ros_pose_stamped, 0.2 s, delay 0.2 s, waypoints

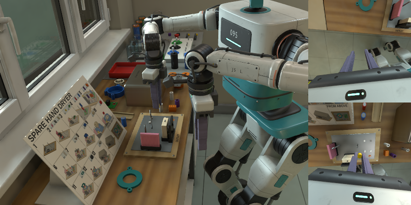R 420 -98 132, 0 -1 -100, -63 -77 0, 17. L 399 270 198, 0 0 -100, -26 -97 0, 40. Base. Camera 712 955 764, -22 -84 -50, -95 30 -8
right_pose: {position: {x: 0.4203, y: -0.0980, z: 0.1317}, orientation: {x: 0.942, y: -0.335, z: 0.003, w: 0.003}}
right_gripper: {position: 0.0167}
left_pose: {position: {x: 0.3990, y: 0.2705, z: 0.1977}, orientation: {x: -0.991, y: 0.132, z: 0.002, w: 0.002}}
left_gripper: {position: 0.0403}
base: {forward: 0.0000, left: 0.0000, turn_left: 0.000}

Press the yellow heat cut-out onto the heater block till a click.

right_pose: {position: {x: 0.4145, y: -0.0315, z: 0.1215}, orientation: {x: 0.991, y: -0.134, z: 0.000, w: 0.002}}
right_gripper: {position: 0.0002}
left_pose: {position: {x: 0.3990, y: 0.2701, z: 0.1977}, orientation: {x: -0.992, y: 0.125, z: 0.002, w: 0.001}}
